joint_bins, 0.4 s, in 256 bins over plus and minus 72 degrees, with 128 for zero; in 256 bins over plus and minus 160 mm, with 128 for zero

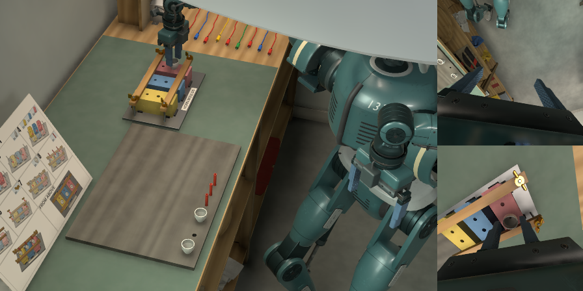R joints 59 111 -78 80 -76 75 33, 208 -696 98, 0 -1 -100, -91 -42 0, 40. L joints -10 129 39 116 -44 92 -136, 323 263 345, 0 0 -100, 0 100 0, 110. Torso joints 401. Base. Camera 1153 849 1336, -44 -60 -66, -82 57 4

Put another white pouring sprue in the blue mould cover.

130 128 138 154 121 134 155 102 128 128 128 128 128 128 128 255 128 128 128 128
